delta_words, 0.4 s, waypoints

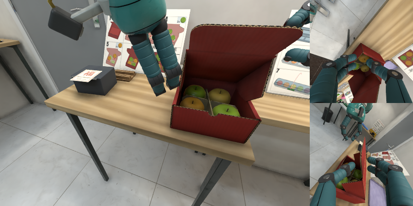R 214 39 207, -87 30 38, 7 -69 72, 28, tips 0 -23 146, 12 22 147, -12 22 147. L 8 95 199, 28 92 28, -32 -19 93, 22, tips 0 20 145, 12 -19 147, -12 -19 146. Base. Head 20 37. Camera 273, 0 61 80, 100 0 0

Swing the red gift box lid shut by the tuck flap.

R left 10 down 3 away 4 tipaway 0 open 1t500500500i500500500m500500500 L away 1 tipaway 0 close 1t500500500i500500500m500500500 B500500500 E500499
